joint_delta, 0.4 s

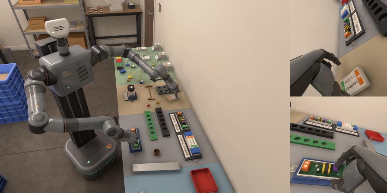R joints 67 42 -82 93 70 -36 42, 588 42 53, -24 24 -94, 82 57 -7, 19, tips 17 23 123, 26 73 126, 6 44 75, -13 40 66. L joints -17 72 1 101 48 -38 2, 511 583 71, 11 34 -93, -98 17 -6, 53, tips 16 1 123, 28 -93 125, 6 -44 75, -13 -40 67. Torso joints 652. Base. Camera 1154 -430 1050, -52 55 -65, 72 69 0

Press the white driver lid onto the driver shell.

R502498500499503495500501t500500500i500499499m500500500r500500500 L501499499499500501500499t500498500i499502500m500500500r500500500 B500500500
